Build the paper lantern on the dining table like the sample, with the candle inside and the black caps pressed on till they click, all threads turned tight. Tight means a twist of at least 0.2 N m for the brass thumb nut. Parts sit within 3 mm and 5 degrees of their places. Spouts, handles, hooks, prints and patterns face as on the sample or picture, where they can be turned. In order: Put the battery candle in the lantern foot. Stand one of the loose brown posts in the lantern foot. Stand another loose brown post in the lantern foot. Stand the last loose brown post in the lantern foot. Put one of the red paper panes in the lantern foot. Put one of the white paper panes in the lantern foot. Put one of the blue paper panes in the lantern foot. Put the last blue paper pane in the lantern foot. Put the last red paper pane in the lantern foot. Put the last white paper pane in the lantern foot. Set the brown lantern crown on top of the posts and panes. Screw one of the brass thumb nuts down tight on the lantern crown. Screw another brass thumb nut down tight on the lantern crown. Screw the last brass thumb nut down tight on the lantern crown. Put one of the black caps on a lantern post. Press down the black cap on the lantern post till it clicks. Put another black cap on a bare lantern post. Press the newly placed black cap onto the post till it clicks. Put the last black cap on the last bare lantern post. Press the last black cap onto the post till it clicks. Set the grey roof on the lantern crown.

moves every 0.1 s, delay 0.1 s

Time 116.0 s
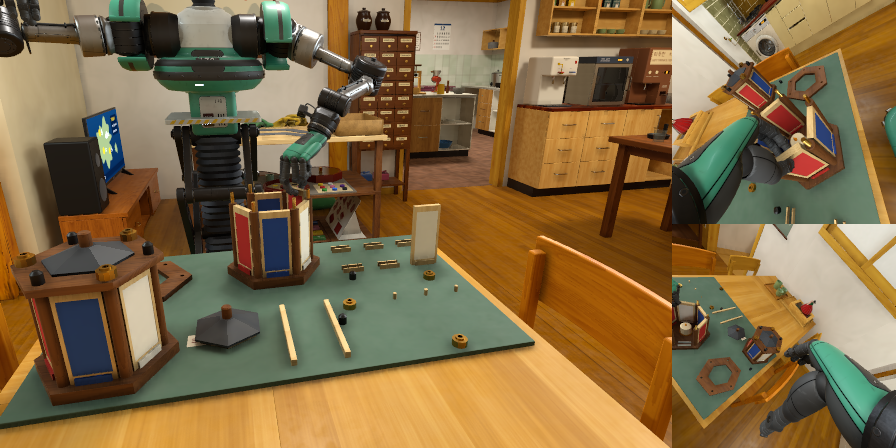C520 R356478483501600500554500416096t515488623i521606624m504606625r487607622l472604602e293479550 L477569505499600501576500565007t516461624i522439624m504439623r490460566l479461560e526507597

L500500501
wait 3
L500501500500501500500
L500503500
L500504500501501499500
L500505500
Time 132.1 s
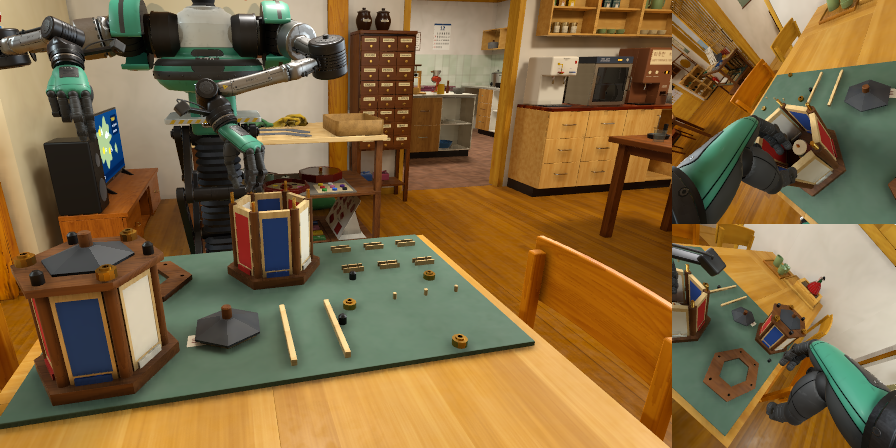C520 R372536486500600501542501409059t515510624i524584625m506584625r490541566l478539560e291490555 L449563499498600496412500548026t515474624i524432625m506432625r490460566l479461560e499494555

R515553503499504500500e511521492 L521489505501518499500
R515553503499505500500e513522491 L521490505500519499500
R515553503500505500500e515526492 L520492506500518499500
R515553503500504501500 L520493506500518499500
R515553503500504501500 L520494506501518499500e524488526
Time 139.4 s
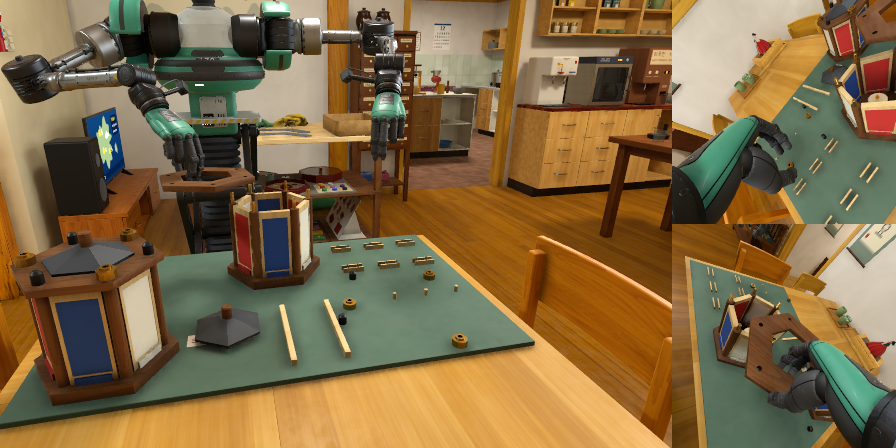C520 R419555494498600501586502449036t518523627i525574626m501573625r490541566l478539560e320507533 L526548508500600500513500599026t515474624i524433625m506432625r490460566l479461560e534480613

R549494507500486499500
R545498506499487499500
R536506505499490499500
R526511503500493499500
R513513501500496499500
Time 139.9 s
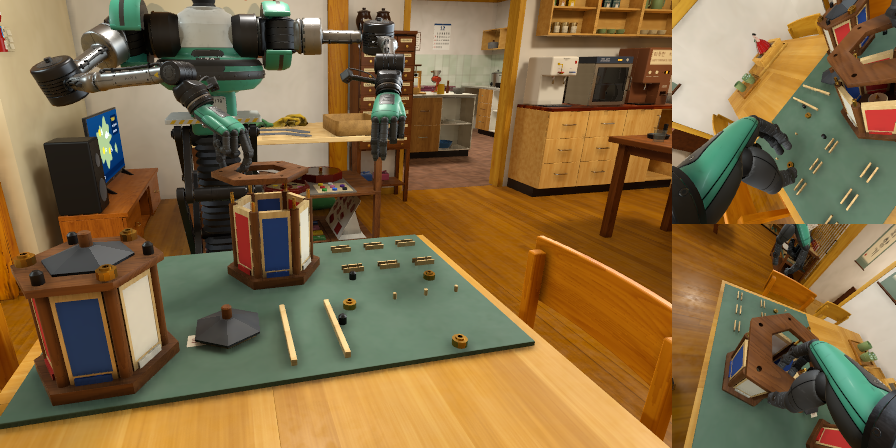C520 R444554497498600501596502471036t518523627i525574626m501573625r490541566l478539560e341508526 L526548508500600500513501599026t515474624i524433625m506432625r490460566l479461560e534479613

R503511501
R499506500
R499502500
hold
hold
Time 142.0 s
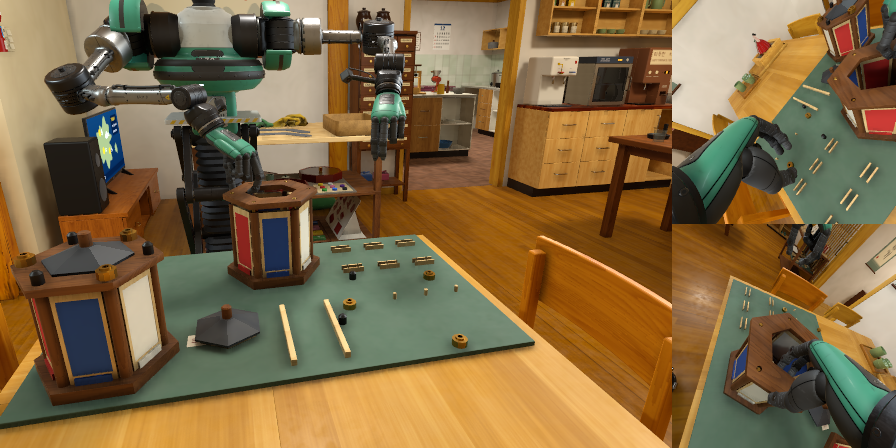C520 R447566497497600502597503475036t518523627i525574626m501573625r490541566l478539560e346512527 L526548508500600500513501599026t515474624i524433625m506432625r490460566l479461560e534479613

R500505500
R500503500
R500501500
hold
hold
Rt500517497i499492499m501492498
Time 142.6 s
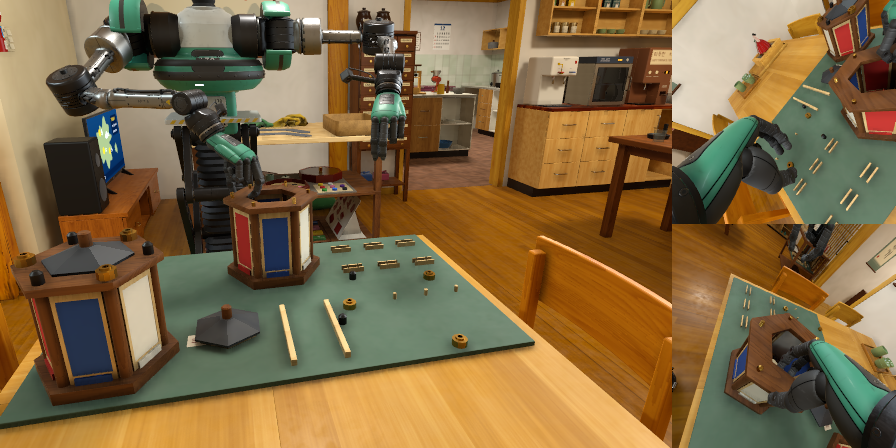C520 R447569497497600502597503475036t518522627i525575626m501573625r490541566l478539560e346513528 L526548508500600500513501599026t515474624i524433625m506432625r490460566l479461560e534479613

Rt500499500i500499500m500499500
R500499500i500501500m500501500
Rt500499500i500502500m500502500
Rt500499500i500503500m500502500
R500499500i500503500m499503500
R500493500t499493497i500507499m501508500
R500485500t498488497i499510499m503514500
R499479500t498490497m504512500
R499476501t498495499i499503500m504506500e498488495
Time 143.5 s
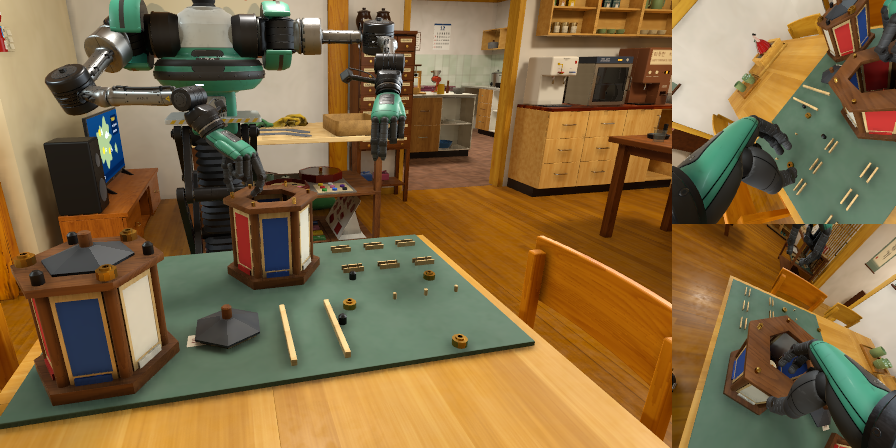C520 R447566497497600502597503475054t517514625i525583625m502583625r490541566l478539560e346512527 L526548508500600500513501599026t515474624i524433625m506432625r490460566l479461560e534479613

R500478501t499500500i500499500m503500500
R500484500i500497500m502497500
R500492501i500496500m501496500
Rm500496500
Rt499501500m500496500
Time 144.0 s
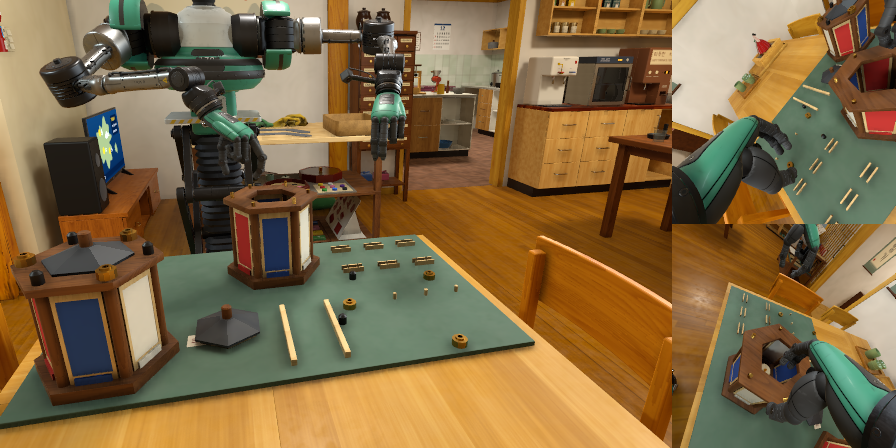C520 R447556497498600502597503475060t516510625i524584625m506587625r490541566l478539560e345508525 L526548508500600500513501599026t515474624i524433625m506432625r490460566l479461560e534479613

hold
hold
B501503494
B502509482
B504516469
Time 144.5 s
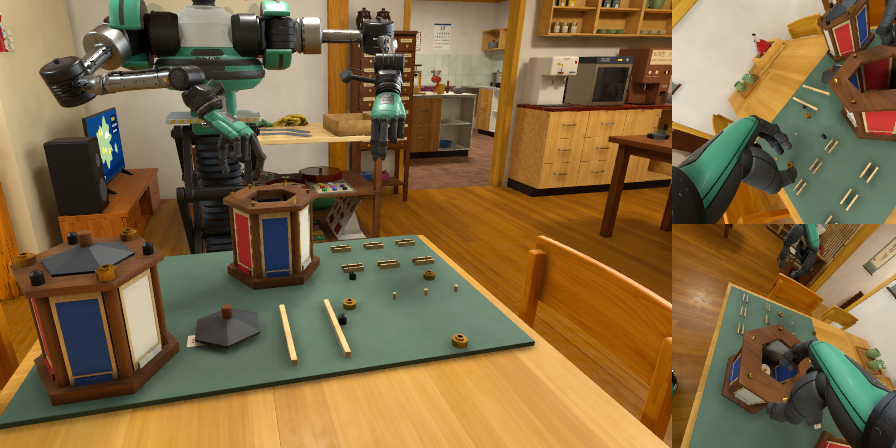C520 R447556497498600502597503475057t515511625i524583625m506583625r490541566l478539560e345508526 L525548507500600499514501599026t515474624i524433625m506432625r490460566l479461560e535479613

B505523458
B507528448
B509532438
B511536430
B511538425
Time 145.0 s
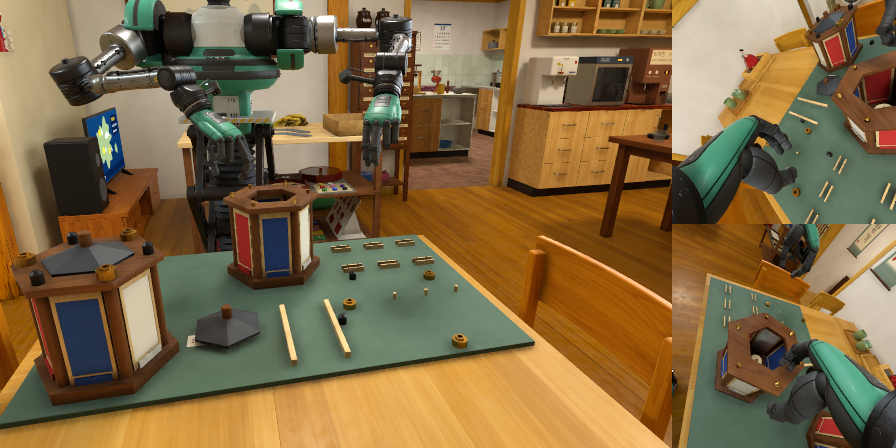C520 R441556491498600503591503459057t515511625i524583625m506583625r490541566l478539560e345508536 L520548488500600499530501595026t515474624i524433625m506432625r490460566l479461560e546479591

B511540422
R500500499 B512540422
B512540423
B511538426
B509535431
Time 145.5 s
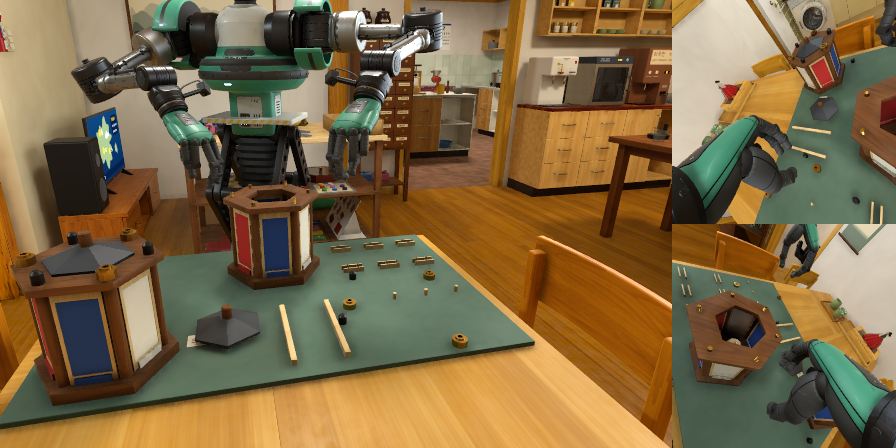C520 R428556483499600503576503435057t515511625i524583625m506583625r490541566l478539560e349508553 L503548458499600500556501583026t515474624i524433625m506432625r490460566l479461560e557479549

B508531439
B507527448
B506521459
B504515471
B502508484
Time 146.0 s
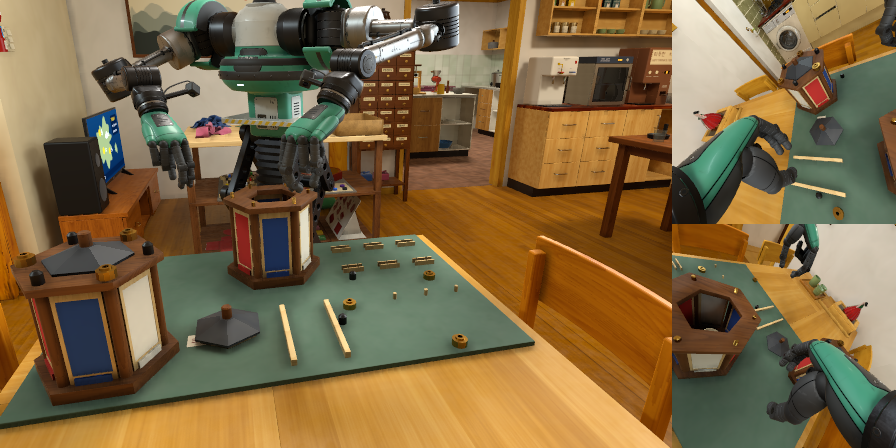C520 R417556480499600503561503421057t515511625i524583625m506583625r490541566l478539560e355508565 L486548439499600500572500569026t515474624i524433625m506432625r490460566l479461560e558479517

hold
L499498502500500500500
hold
hold
hold
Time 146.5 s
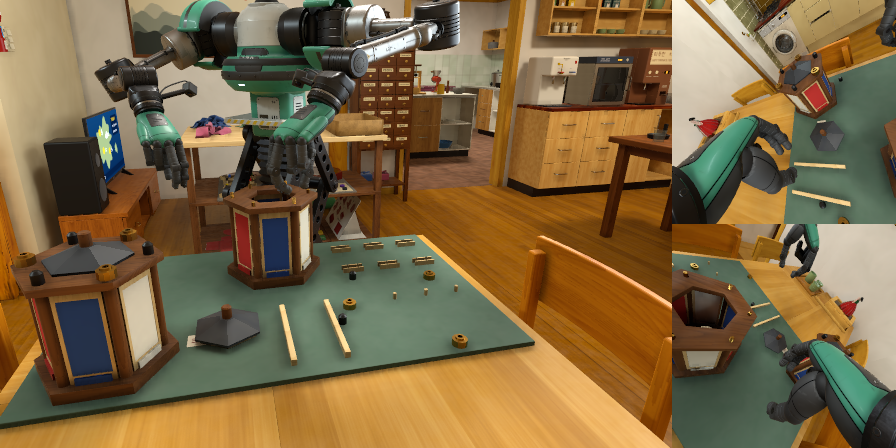C520 R415556480500600503558503419057t515511625i524583625m506583625r490541566l478539560e356508567 L482548438500600500574500567026t515474624i524433625m506432625r490460566l479461560e557479513

hold
Lt500504501i500495501m500502499
Lt500514502i498483502m499515488
Lt500527501i497471501m499521472
Lt500532498i493469497m500518460
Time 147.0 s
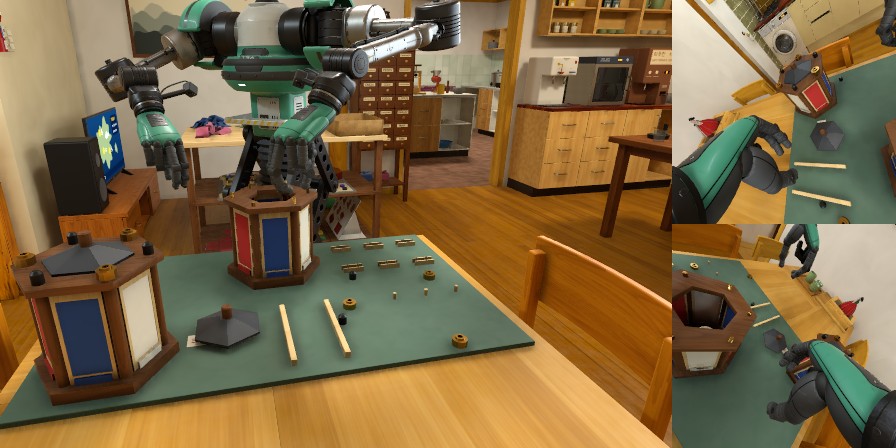C520 R415556479499600503558503419057t515511625i524583625m506583625r490541566l478539560e356508567 L483548437499600500574500567032t515479625i524426627m506437622r490460566l479461560e557479513

Lt500525497i494479496m501509468
Li495490497m501503480
Lm501501491
Lm500500495
R499499501 L500500500t500499501i499502501
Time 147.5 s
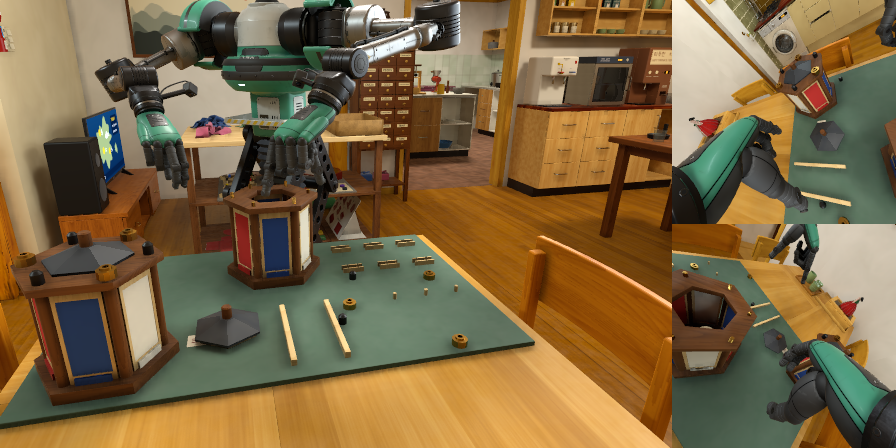C520 R415556479499600503558503419057t515511625i524583625m506583625r490541566l478539560e356508567 L483548437499600500574500567071t515512623i516394624m506456577r490460566l479461560e557479513

R494499503500501500500 L503505501500498500500t500493502i499507502
R487499507500503500500 L506513503500495500500t500489501i499511501
R476498514500507500500 L511523505500490500500t500486501i500513500
R467496520499510500500 L514530507500486500500i500512495
R459495523499512500500 L516534508500484500500i500512488
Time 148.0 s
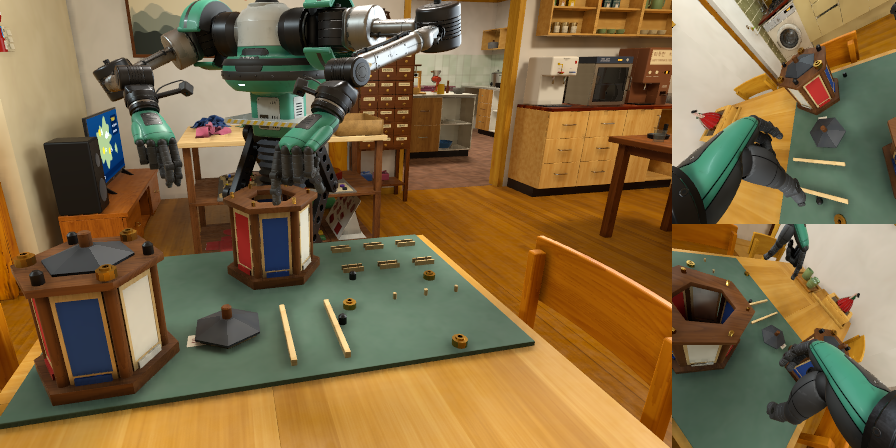C520 R410556482500600503554503416057t515511625i524583625m506583625r490541566l478539560e352508571 L485553438499600500569500573056t515503624i515406625m506456575r490460566l479461560e558480514

R456495525500514501500 L516534508500482500500i501512483
R455495525500515501500 L516534507500481500500t500501497i501510487
R455495525500516500500 L516532506500482500500t501496493i501503494
R455495525500517500500e482487540 L516532506500482500500t501490486i501503499
R455495526500517500500 L515531506499481500500t500489484i500502500
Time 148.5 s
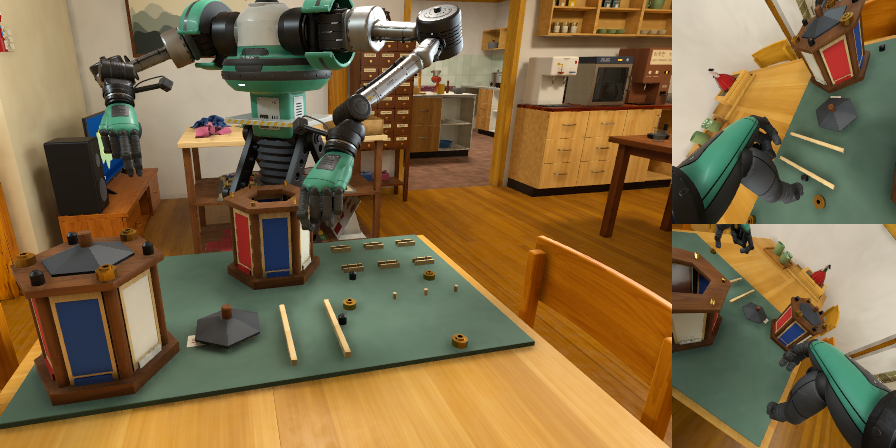C520 R387553495500600502531502405057t515511625i524583625m506583625r490541566l478539560e340506591 L494571442499600501542499591039t515495623i516424608m506456575r490460566l479461560e559483515

R454495526499516500500 L514531506499481500500t500490488
R455495525499516500500 L514531506500481500500t499501502i500503499m500500499
R456495524500515501500 L515532506500481500500t500503502i500500501
R459496523500513501500 L515533506500482500500t501498497i500499500
R465497519500510500500 L514533506500483500500t501497494i500499500
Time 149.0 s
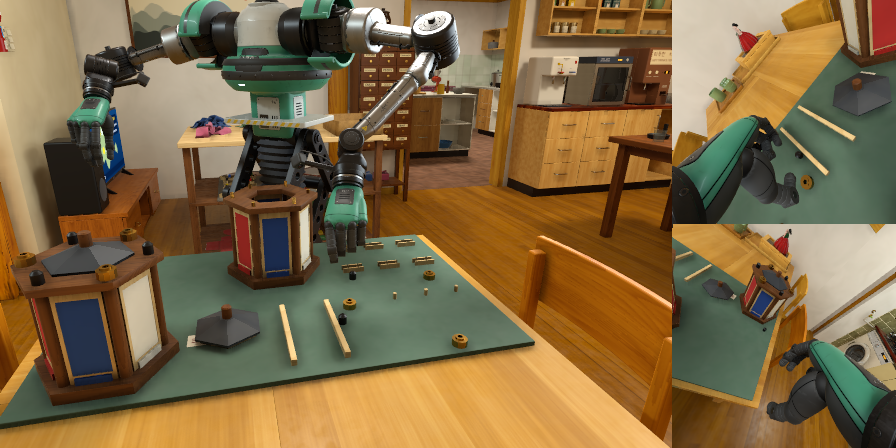C520 R363550509499600500501500400057t515511625i524583625m506583625r490541566l478539560e334498612 L501588446499600501510499600029t516485612i517427607m506456574r490460566l479461560e556488513

R472497516500508500500 L512533506500484500500e486512489
R480497511500506500500 L509531504500486500500t500498499
R486498507500504500500 L507527502500488500500
R493499504 L504522502500492500500
L502515501500496500500
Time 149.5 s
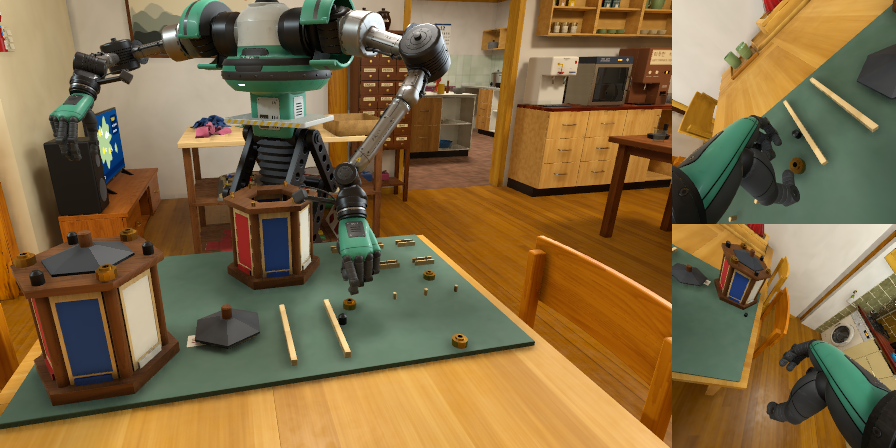C520 R350549517499600500488500401057t515511625i524583625m506583625r490541566l478539560e333492623 L508605448499600501482498598025t517481606i517426607m506456574r490460566l479461560e550495508

L500508500
L500502500
hold
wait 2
L500501501
L501503501
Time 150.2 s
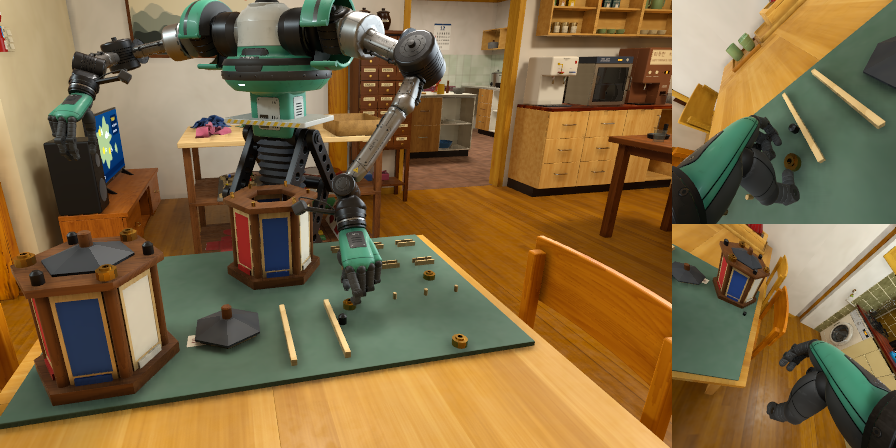C520 R349549517499600500487500401057t515511625i524583625m506583625r490541566l478539560e333492623 L508610448499600501479498598024t517480606i517426607m506456574r490460566l479461560e548497507

L501504502500500499500
L500505502
L500505501
L500505501
L500505501
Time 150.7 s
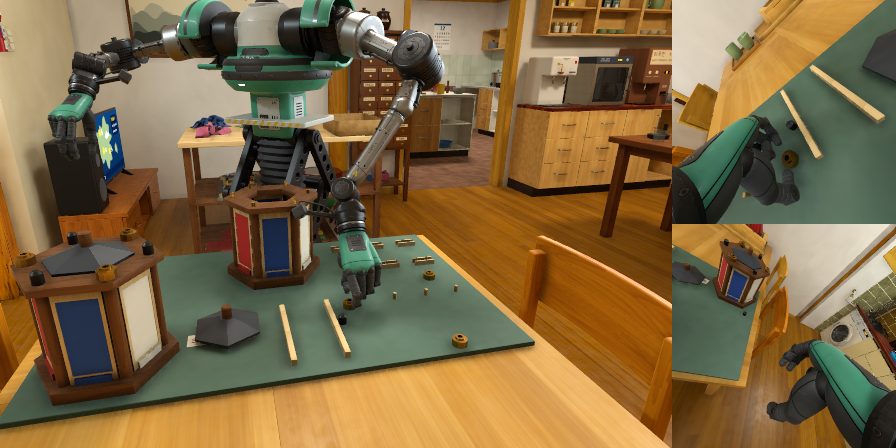C520 R349549517499600500487500401057t515511625i524583625m506583625r490541566l478539560e333492623 L508612449499600501479498598024t517480606i517426607m506456574r490460566l479461560e547498507

L500506501
L500505500
L500505500
L500505500
L500505500
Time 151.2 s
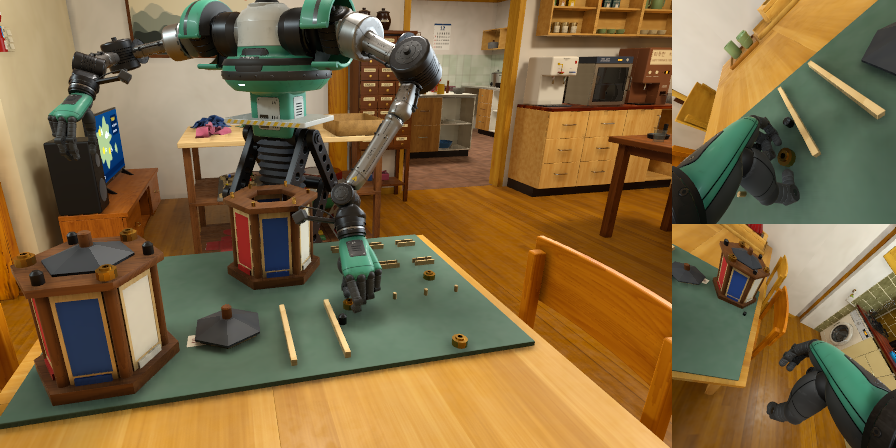C520 R349549517499600500487500401057t515511625i524583625m506583625r490541566l478539560e333492623 L508615449500600501479499598024t517480606i517426607m506456574r490460566l479461560e545500506

L500505500
L500505500
L500499500
Li500499501
hold
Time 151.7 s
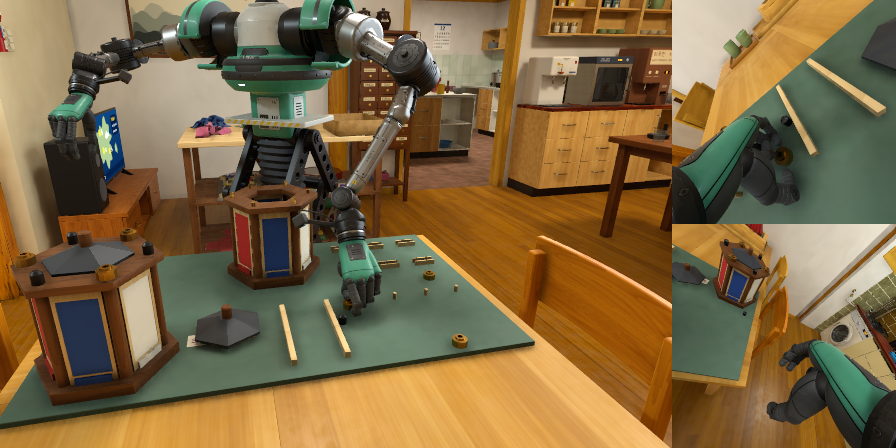C520 R349549517499600500487500401057t515511625i524583625m506583625r490541566l478539560e333492623 L508616449500600501479499598024t516480606i517426607m506456574r490460566l479461560e544501506

hold
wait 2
L500500500t500499500i500501500
Lt501494500i501507500
Lt501489500i501512500
Lt501489500i501511500
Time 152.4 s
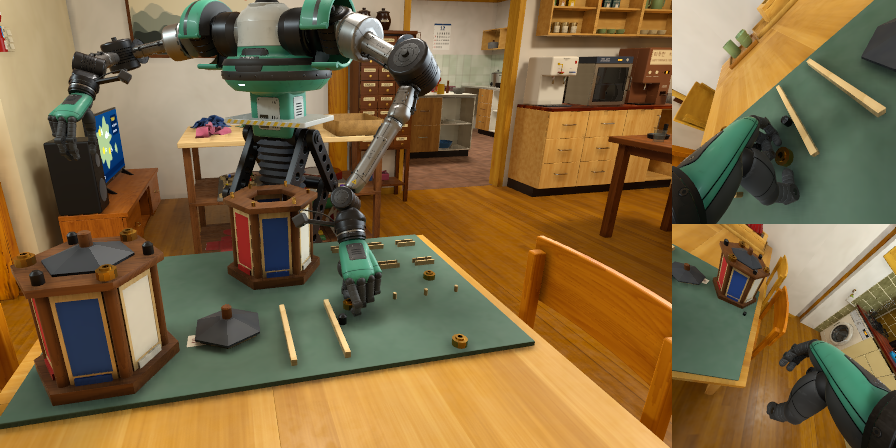C520 R349549517499600500487500401057t515511625i524583625m506583625r490541566l478539560e333492623 L508616449500600501479499598022t517479606i517428607m506456574r490460566l479461560e544501506

Lt500492500i500505500
Lt499505499i500501499
Lt500502498i501505497m500500498r500500498l500500498
L500500500t500498497i501508496m500500497r500500497l501500497
Lt500493498i501507497m500500497
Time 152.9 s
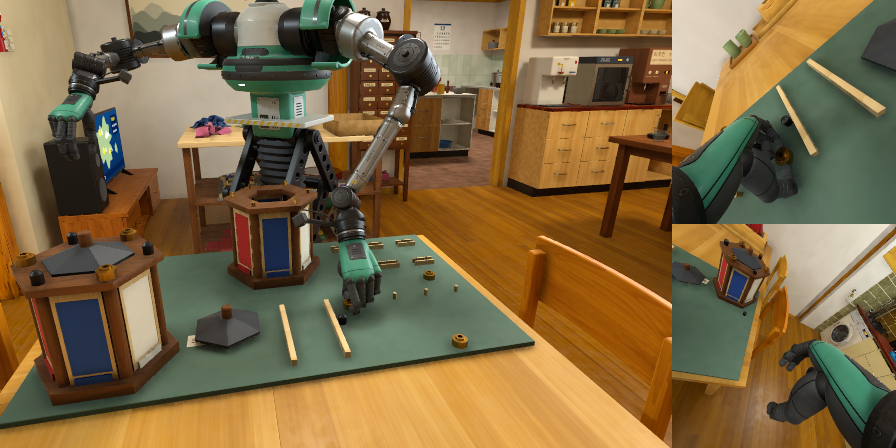C520 R349549517499600500487500401057t515511625i524583625m506583625r490541566l478539560e333492623 L508616449500600501479498598014t517475606i518435607m506456573r490460566l479461559e544501506

Lt500491498i501508498m500500497r500500497l501499497
Li502510497m500500497r500500497
Lt501491497m500500497l500500498
Li502511495m500500497r500500497l500500498
hold
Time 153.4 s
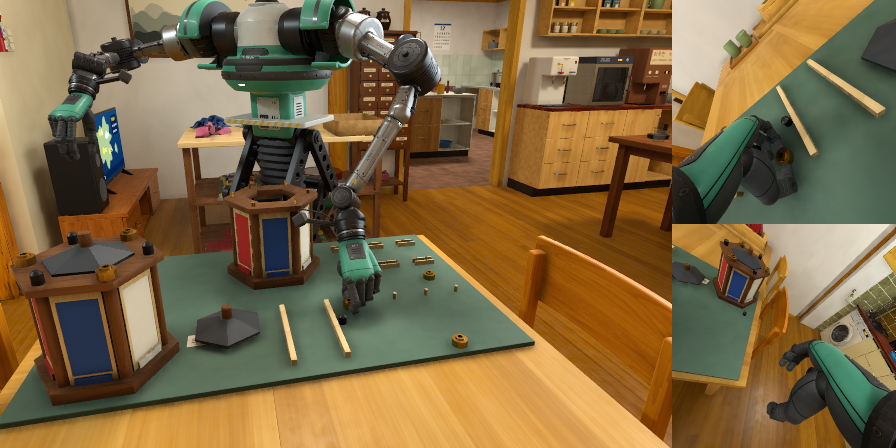C520 R349549517499600500487500401057t515511625i524583625m506583625r490541566l478539560e333492623 L508616449500600501479499598011t518472607i518436608m506456568r490460561l479460555e545501506

Lm500500497r500499497l500499498
hold
hold
R508500499500499500500t500503500i500495500m500496500 L500493500t499492496m500499498r500499498l500499498
R517501499499498499500t500509500i500490500m500490500 L500484500
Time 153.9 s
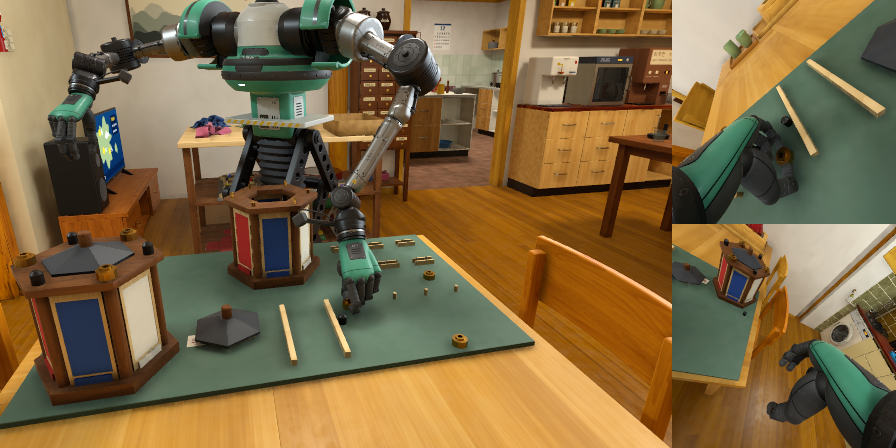C520 R349549517499600500487500401057t515511625i524583625m506583625r490541566l478539560e333492623 L508616449500600501479499598011t519472607i518436608m506456564r490459558l479459552e545501506

R530502498498495498500t500511500i500488500m500488500 L500471500
R541502497497493498500t500511500i500488500m500488500 L498460502r499498499
R548502496496492497500t500510500i500488500m500488500 L496451504
R552503496496491497500t500510500i500495500m500495500 L493448505500501500500
R553503496496490497500t500504500i500496500m500495500 L489451507500506500500
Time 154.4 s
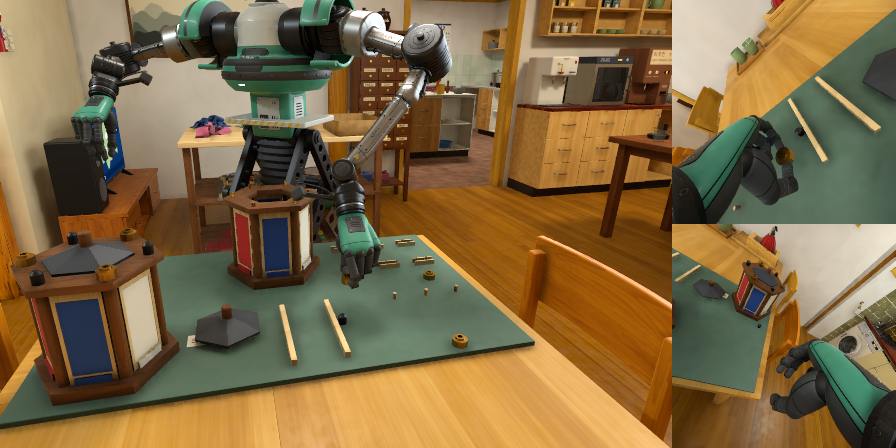C520 R366550515503600496497496400028t515524625i524566626m506567625r490541566l478539560e334496620 L507600450500600501479499598011t519472607i518436608m506455563r490457556l478458551e553493511

R553503496495490497500t500505500i500498500 L486456508501511500500
R553503496494490496500t501508497i499494498m500495498r500500499l501500499 L484463509501515500500
R553503496494489496500t500502500i500499500m500499500r500499500l501500500e506516481 L483469510500518500500
R553503496494488497500 L481475512500519500500
R552502495494488497500 L479478512500519500500
